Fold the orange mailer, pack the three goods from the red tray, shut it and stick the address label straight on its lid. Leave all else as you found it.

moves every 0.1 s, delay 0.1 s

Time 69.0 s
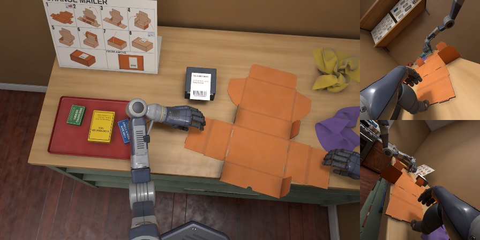C570 R637758298454585526426447541051t515514624i521580625m504580625r488581622l472583609e636729218 L513757336553585496415553507052t515487624i521420625m504420625r488419622l473417609e467754272

hold
R499503499 L500503499
R499506499 L500507499
R499507499 L500508499
R499507499 L500507499
R498504499
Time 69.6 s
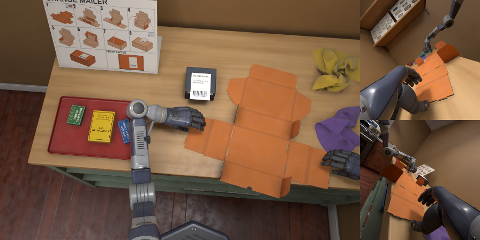C570 R637760298453585525426447541051t515514624i521580625m504580625r488581622l472583609e636729219 L513760335552585496415553507052t515487624i521420625m504420625r488419622l473417609e467755272

L501501499
R495501500 L504501498
R491500502t500498501 L508500497
R489500502 L510500496
R489500502 L510500496
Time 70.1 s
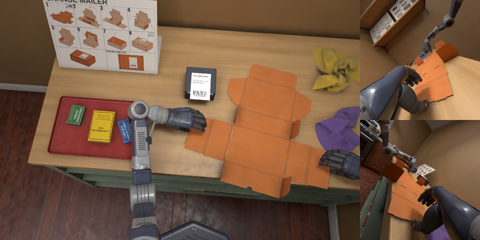C570 R636761299454585525425447541051t515514624i521580625m504580625r488581622l472583609e635731218 L514761335552585496415552507052t515486624i521420625m504420625r488419622l473417609e468755271

hold
R495503501t503503500 L505503498t502494501
Rt503505500 Lt503493501
Rt504506500 Lt504491501
Rt504508501 Lt504490500
